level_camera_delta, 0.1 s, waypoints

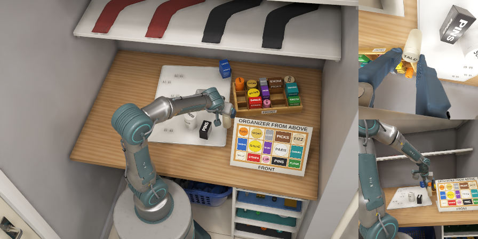R 67 1399 1102, 20 87 45, -92 0 39, 37. Base. Camera 1526, -7 79 61, 100 9 0

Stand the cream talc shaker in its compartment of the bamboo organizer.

R526492533501521500496 B501500500
